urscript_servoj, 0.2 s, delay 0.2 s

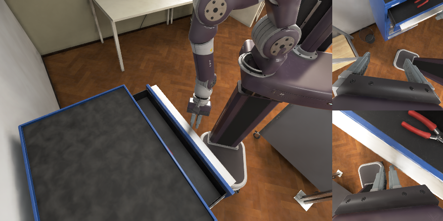R joints 76 24 76 98 136 29 -35, 177 -345 71, 35 2 -94, -1 -100 -2, 13. L joints -8 11 36 99 47 33 67, 430 46 295, 10 -42 -90, -99 -16 -3, 94. Torso joints 893. Camera 597 -423 724, -58 -8 -81, -21 98 5
servoj([1.3316, 0.4158, 1.3232, 1.7167, 2.3743, 0.5143, -0.6104]) # right
rq_move(219) # right
servoj([-0.1381, 0.1920, 0.6365, 1.7211, 0.8276, 0.5823, 1.1620]) # left
rq_move(0) # left
set_torso([0.893])

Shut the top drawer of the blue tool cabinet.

servoj([1.1510, 0.5740, 1.0571, 1.6391, 2.2356, 0.4295, -0.2576]) # right
rq_move(218) # right
servoj([-0.1376, 0.1924, 0.6359, 1.7210, 0.8266, 0.5837, 1.1625]) # left
